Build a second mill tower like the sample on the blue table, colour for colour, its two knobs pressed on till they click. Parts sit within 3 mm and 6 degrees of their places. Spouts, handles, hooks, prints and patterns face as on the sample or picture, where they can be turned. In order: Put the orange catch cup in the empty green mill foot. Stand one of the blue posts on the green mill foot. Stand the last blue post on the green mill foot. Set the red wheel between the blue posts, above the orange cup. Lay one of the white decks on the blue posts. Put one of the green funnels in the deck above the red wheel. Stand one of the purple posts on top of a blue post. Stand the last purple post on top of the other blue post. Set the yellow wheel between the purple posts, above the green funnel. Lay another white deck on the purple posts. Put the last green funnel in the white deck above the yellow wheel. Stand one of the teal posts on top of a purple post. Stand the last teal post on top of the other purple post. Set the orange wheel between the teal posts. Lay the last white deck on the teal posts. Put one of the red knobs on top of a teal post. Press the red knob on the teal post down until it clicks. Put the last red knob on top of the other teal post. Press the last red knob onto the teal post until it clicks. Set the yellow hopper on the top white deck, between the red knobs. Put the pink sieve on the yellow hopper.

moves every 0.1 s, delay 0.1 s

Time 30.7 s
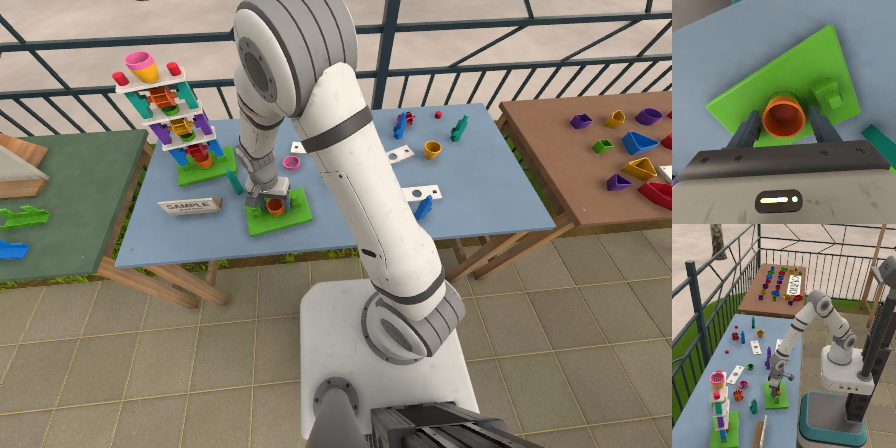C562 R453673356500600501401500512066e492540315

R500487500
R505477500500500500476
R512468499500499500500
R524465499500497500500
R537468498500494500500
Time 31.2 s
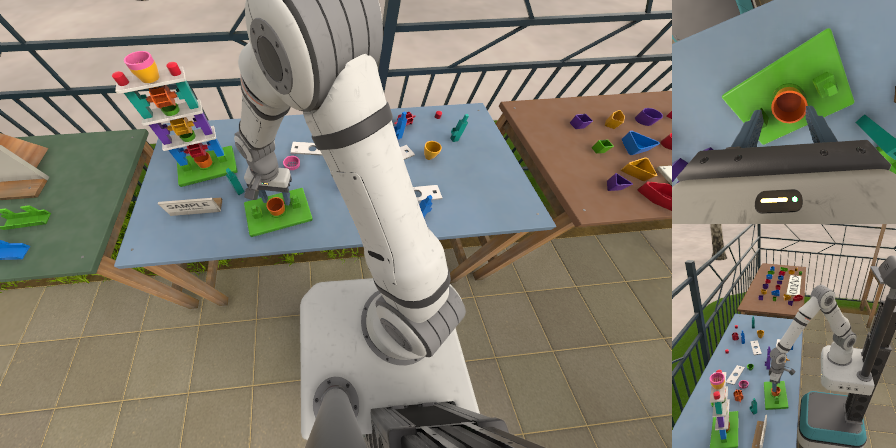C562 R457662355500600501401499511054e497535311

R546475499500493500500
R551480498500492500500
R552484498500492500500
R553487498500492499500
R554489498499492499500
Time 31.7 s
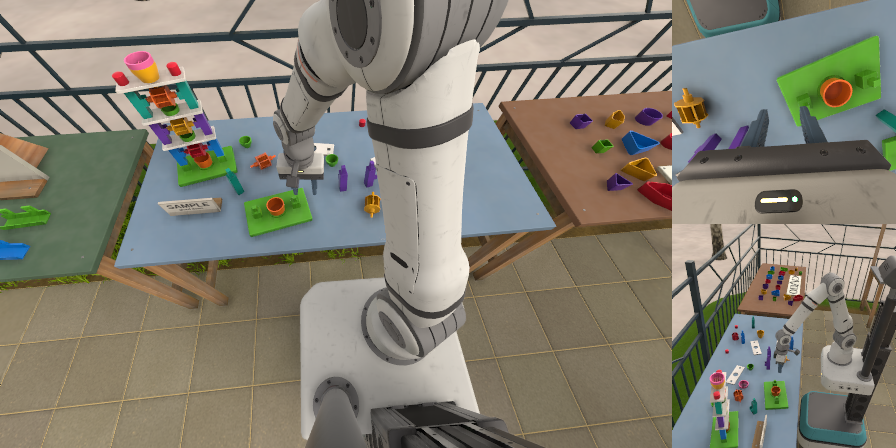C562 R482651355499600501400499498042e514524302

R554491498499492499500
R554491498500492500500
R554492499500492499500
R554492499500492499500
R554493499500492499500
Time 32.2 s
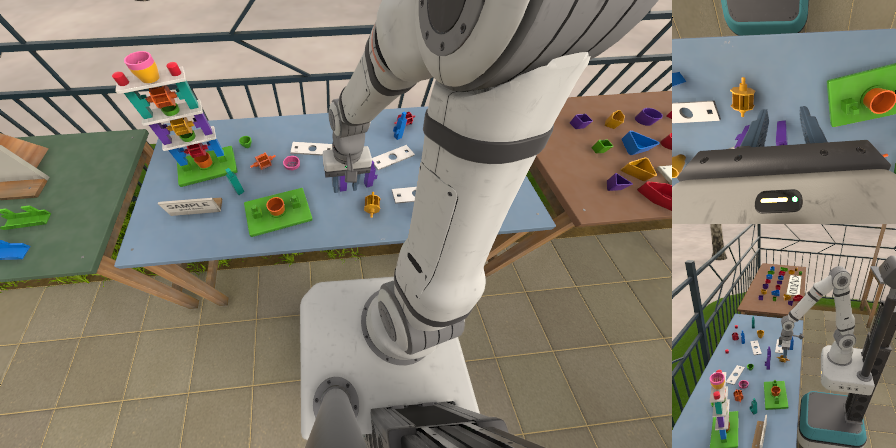C562 R510646354499600501401499483042e528520294

R555493498500492499500
R555493498500492499500
R555493499500492499500
R555494499500492499500
R555495499500492499500
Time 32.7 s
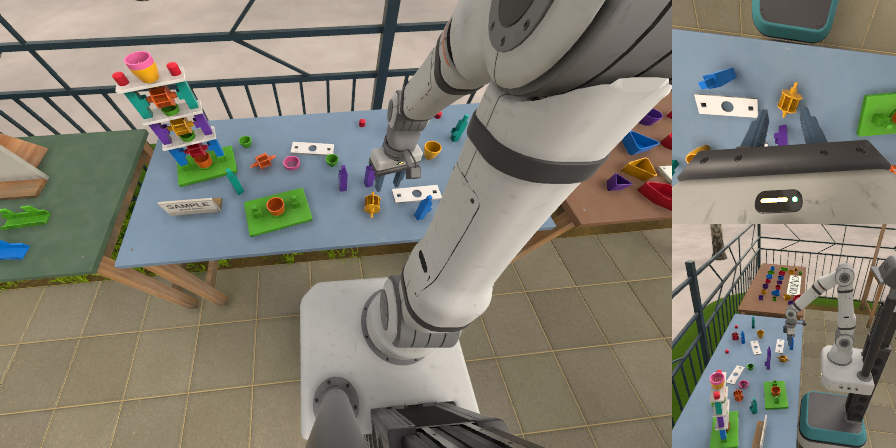C562 R538642353499600501405500469042e536518288

R555497499500493499500
R553500499500494499500
R547504499
R535508499500498499500
R521511500
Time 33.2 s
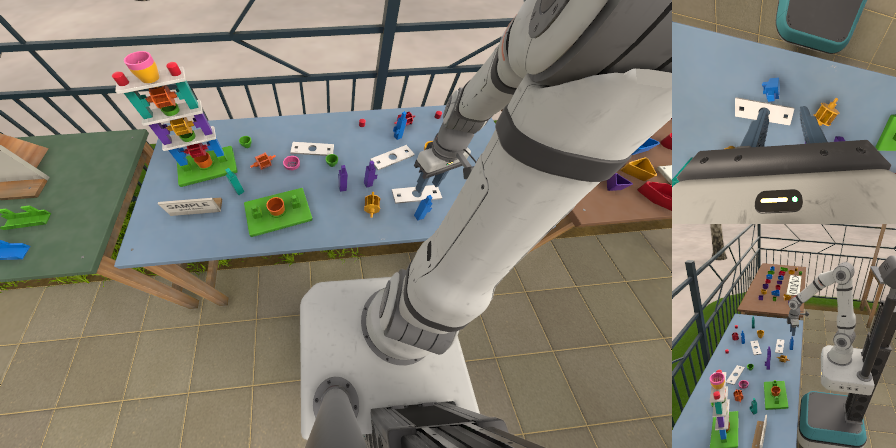C562 R564642352499600501408500460042e543518289

R509509501
R503505501
hold
hold
hold
R500508500
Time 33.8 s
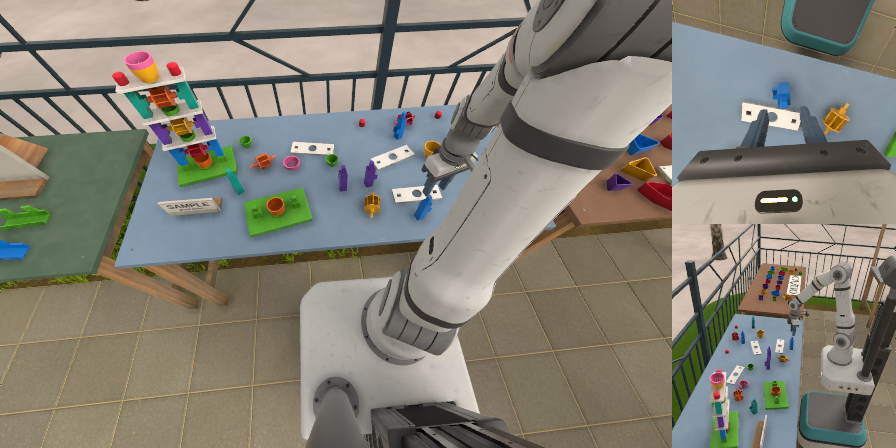C562 R568645353500600501409501459042e546519292

R500516500500501500500
R501524501
R500528500
R500530500
R500529500
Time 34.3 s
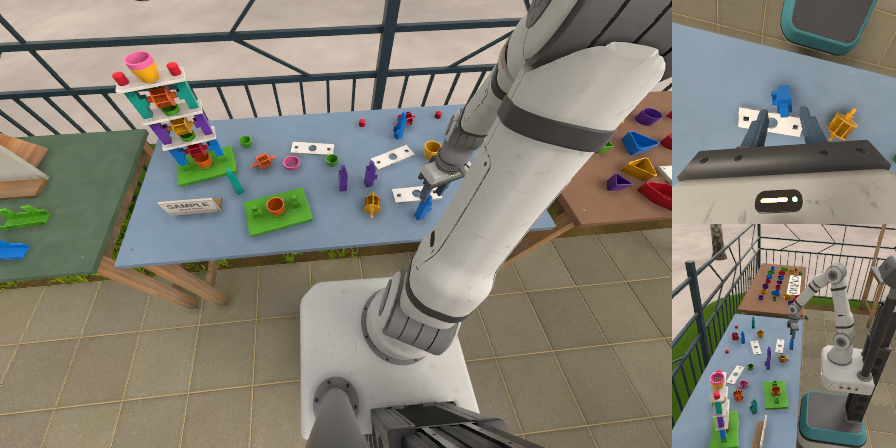C562 R569654353500600501408501460042e549522300

R500525500500500500500
R500520500500500500472
R500512500
R500506500
hold
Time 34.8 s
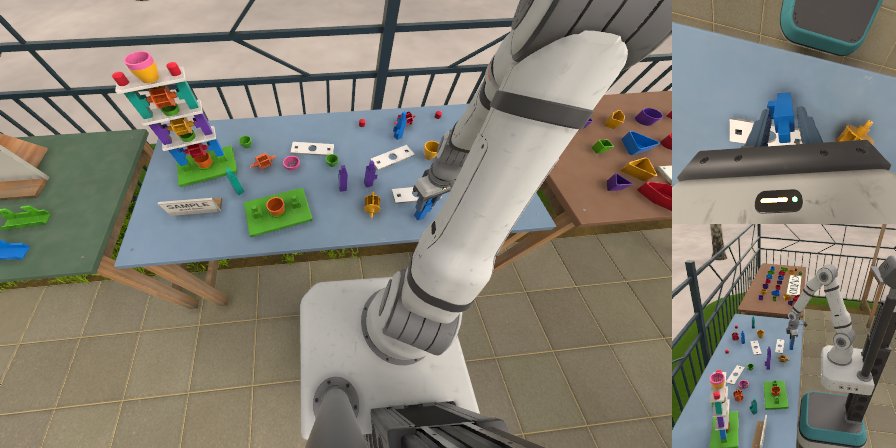C562 R568666353500600501408500460031e552526310

hold
hold
hold
R500492500
R498482500
R489472499
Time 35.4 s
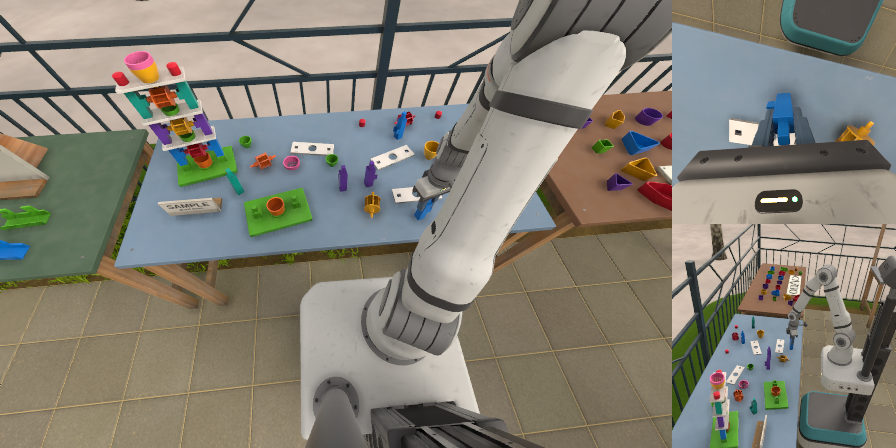C562 R568666353500600501408500460023e552526309

R478467499
R465469500500501500500
R455474500
R449481500499501501500
R447485499499501501500
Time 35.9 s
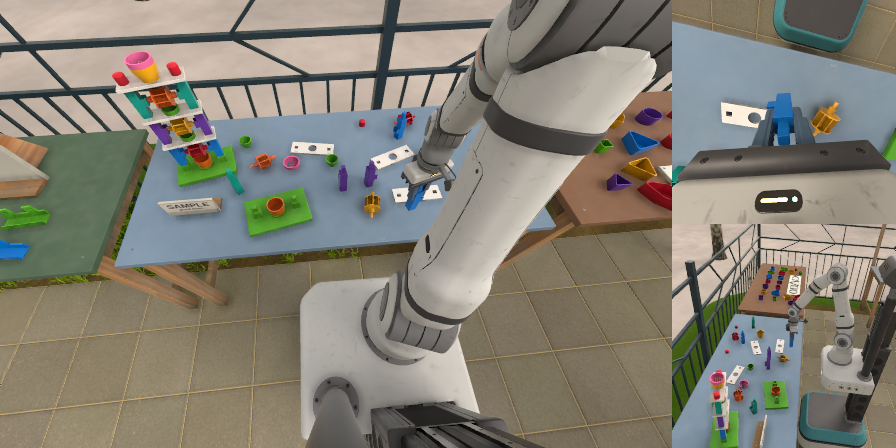C562 R555651353501600501408501461023e542520295

R446489500500502501500
R445491500
R445493499500501501500
R445494500500501501500
R444494500500501501500
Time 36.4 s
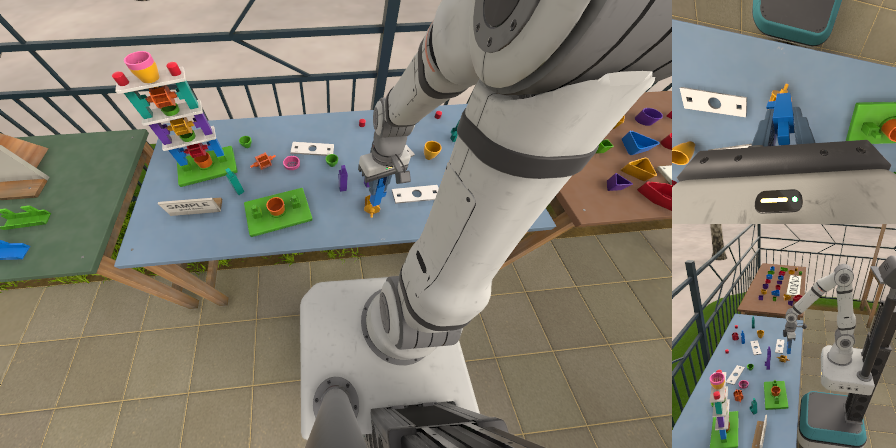C562 R527645352500600501407501463023e534518289

R444494500500501501500
R444495500500502501500
R445495500
R444496500
R444496500500501501500
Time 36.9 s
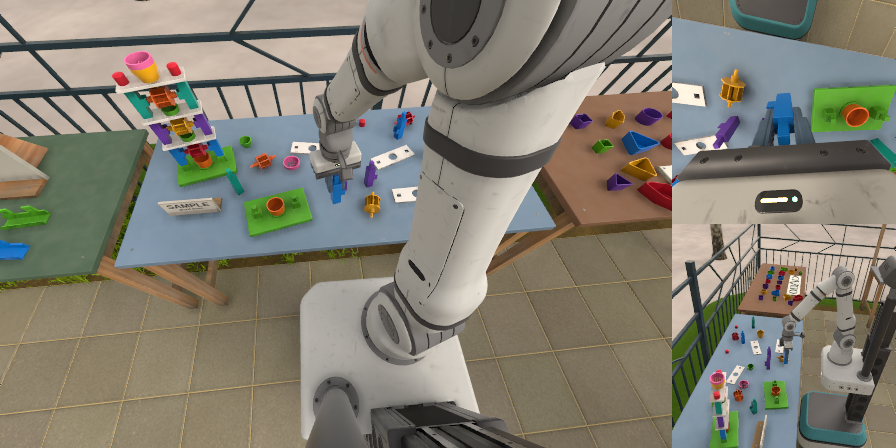C562 R498642351500600501406500465023e526519290

R444496500
R444496501499502501500
R444497500
R444498500500501500500
R445499500500501500500
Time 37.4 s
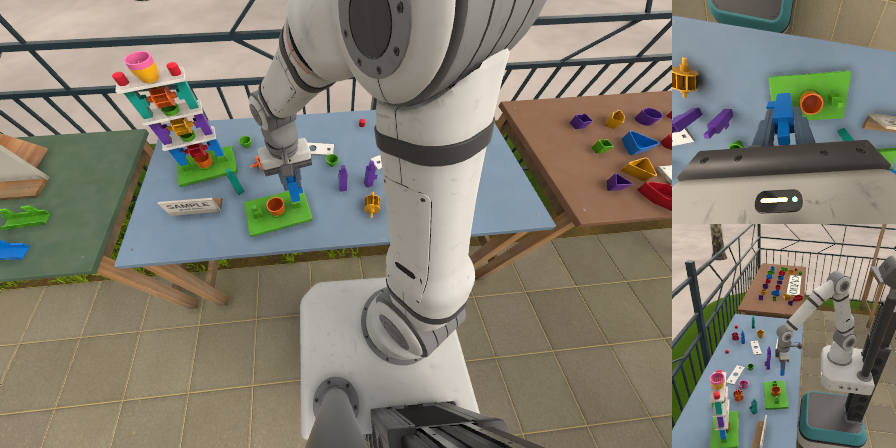C562 R469639351500600500405500468023e514522295

R446501500500501501500
R451505500500501501500
R459508500
R473510500
R486510500
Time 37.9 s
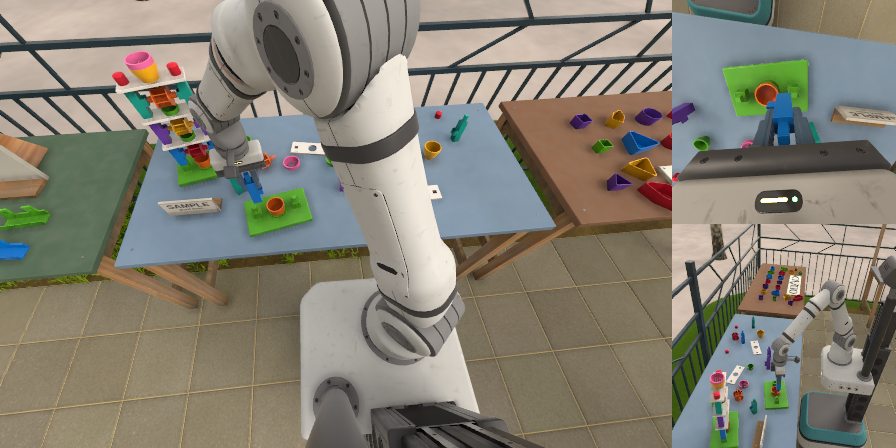C562 R443641351500600500405500469023e500529300

R495507500
hold
hold
hold
hold
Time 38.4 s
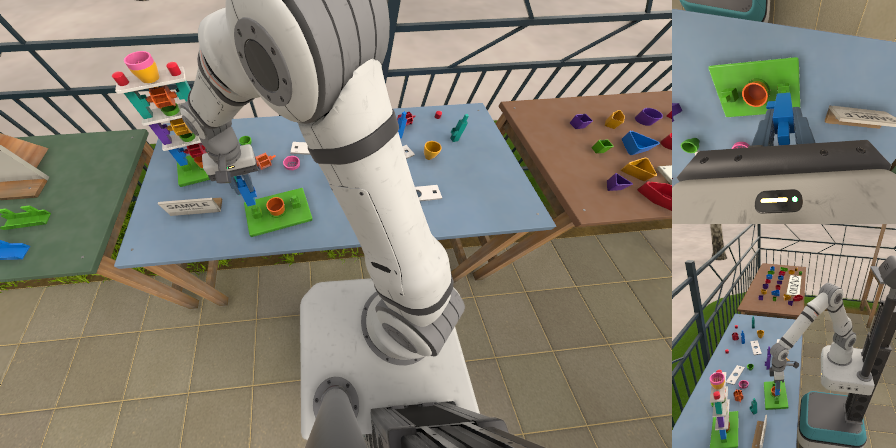C562 R439644351499600500405499469023e496531302

R500505500
R500511500
R500515500
R500514500
R501512500
R500510500
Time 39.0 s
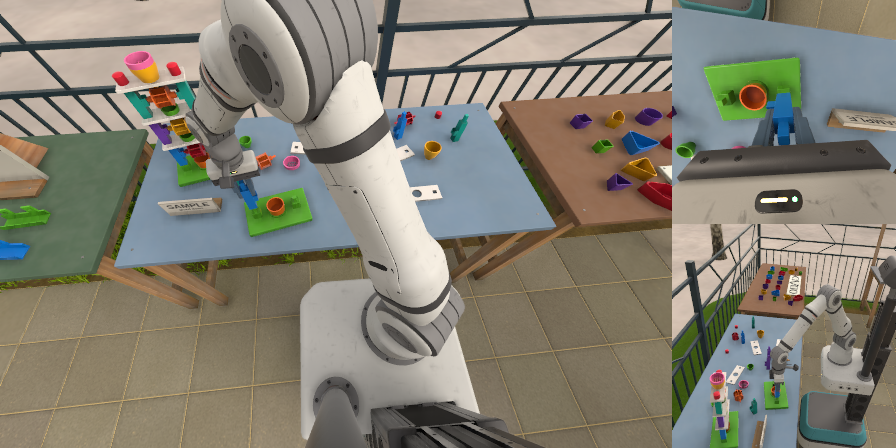C562 R439649351499600500405499469023e494532304

R500508500
R500508500
hold
R500504500
hold
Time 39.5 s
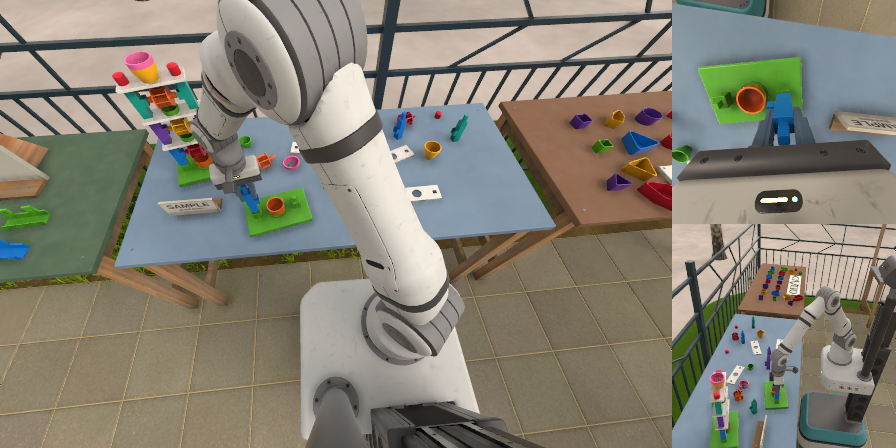C562 R439653351499600500405499469023e493534305

hold
R500506500
R500509500
R500511500
R500511500
R500508500
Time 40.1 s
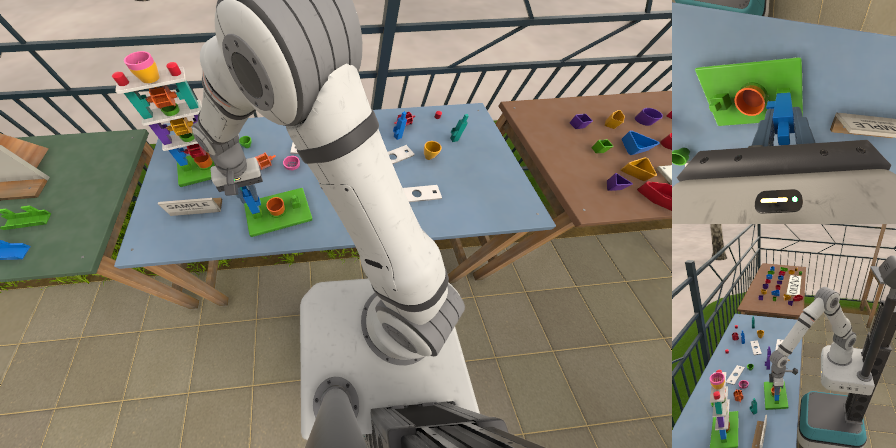C562 R439655351499600500405499469023e492535306

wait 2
R501504500
R501502500500500500513
hold
R500501500
R500500500
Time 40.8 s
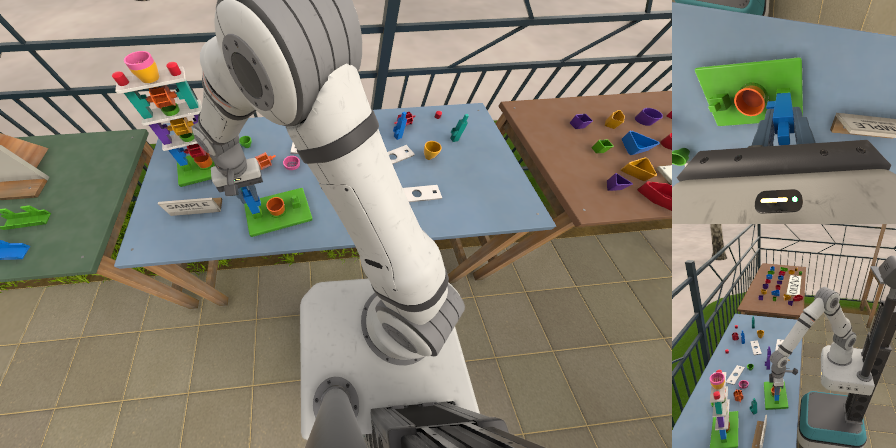C562 R439655351499600500405500469027e492535306

R500498500
R500491500
R500483500
R500476499
R500472500
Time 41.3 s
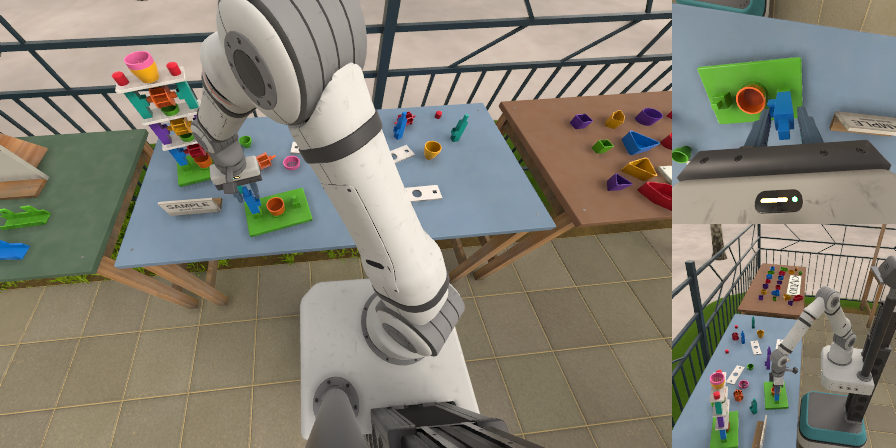C562 R439652351499600500405499469036e493533304

R502468502
R507467505500500500506
R519469514500499500500
R531474523
R540482530500498500500
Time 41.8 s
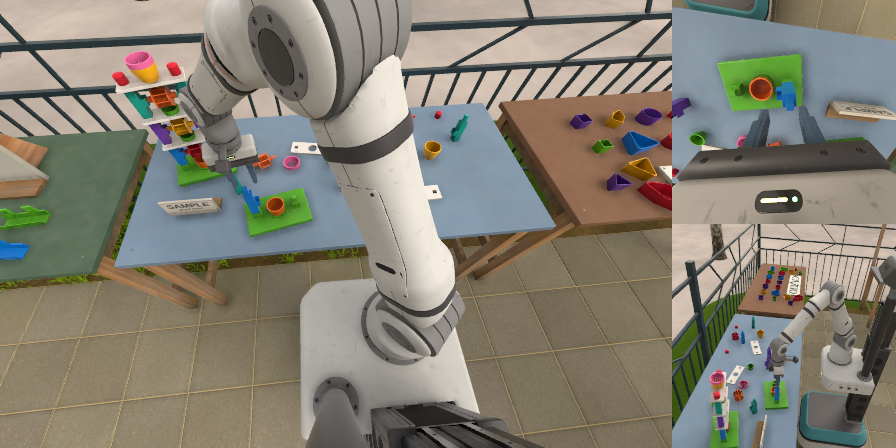C562 R443636353499600501405499468042e501528300

R544489532500498500500
R545494534500498500500
R546497534500498499500
R546500535500497499500
R546501534500497499500
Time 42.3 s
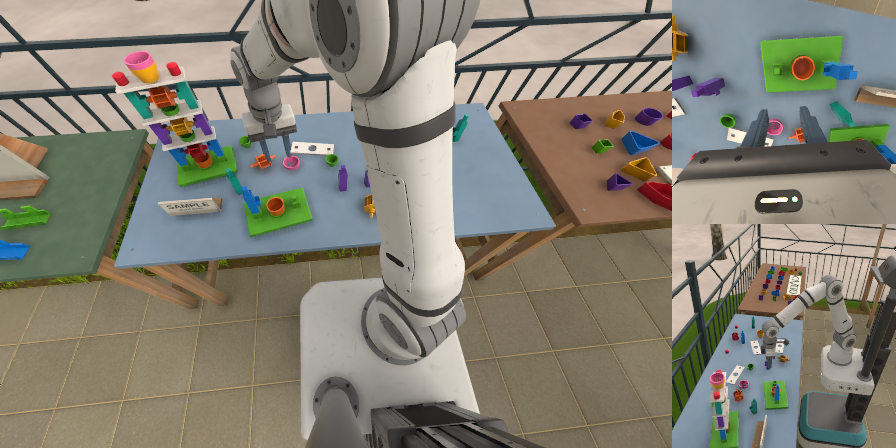C562 R465630370499600500406499465042e511526304

R546502534500498500500
R545502534501498500500
R545503535501497499500
R546504534
R546504534500498500500
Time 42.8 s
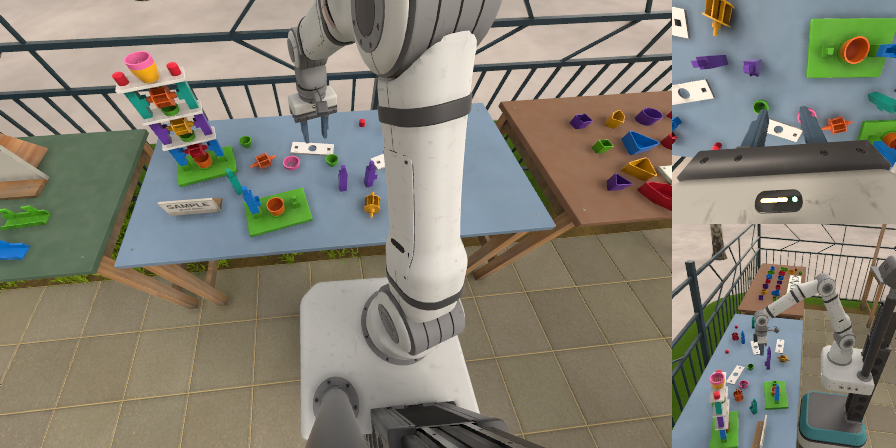C562 R489631389499600500408499461042e519528313

R546504534500498500500
R545504534501497499500
R545504534501497499500
R545504534500498500500
R546504534500498500500
